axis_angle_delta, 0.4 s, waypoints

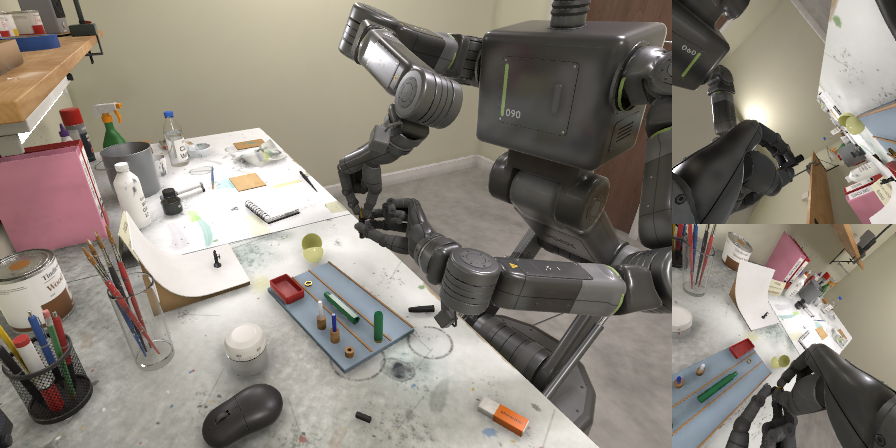R 509 -28 189, -5 -3 -100, 34 -94 1, 0, tips 15 38 125, 16 56 126, 6 44 67, -10 42 59, -22 40 54. L 505 -25 159, 50 -87 2, 86 50 -7, 6, tips 14 -35 124, 23 -56 125, 7 -56 125, -11 -43 56, -22 -42 51. Base. Camera 898 478 511, -48 -73 -48, -82 57 -4

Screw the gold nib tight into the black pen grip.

right position: 0.0 0.0 0.0; rotation: -0.15 0.56 0.81 0.3; gripper: 0.3; thumb: 0.0 -0.5 0.0; index: -0.1 0.6 0.0; middle: 0.0 0.0 0.0; ring: 0.0 0.0 0.0; little: 0.0 0.0 0.0
left position: 0.0 0.0 0.0; gripper: 0.0; thumb: 0.2 -1.5 -0.5; index: -0.1 0.7 -0.3; middle: -0.1 0.8 -0.4; ring: 0.0 0.0 0.0; little: 0.0 0.0 0.0
base: 0.0 0.0 0.0
